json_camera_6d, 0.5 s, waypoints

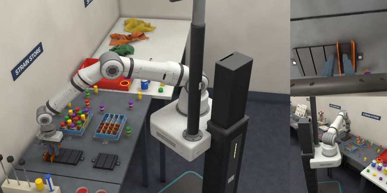R -435 267 1667, 3 82 57, -98 -10 20, 20. Base. Camera 1190, -4 -82 -57
{"arm": {"position": [-0.435, 0.267, 1.667], "rotation": [-0.216, 0.563, -0.798, -0.976, -0.096, 0.197], "gripper": 0.020}, "base": [0.000, 0.000, 0.000]}

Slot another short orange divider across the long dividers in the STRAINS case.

{"arm": {"position": [-0.434, 0.272, 1.670], "rotation": [-0.216, 0.566, -0.796, -0.976, -0.103, 0.192], "gripper": 0.000}, "base": [0.000, 0.000, 0.000]}
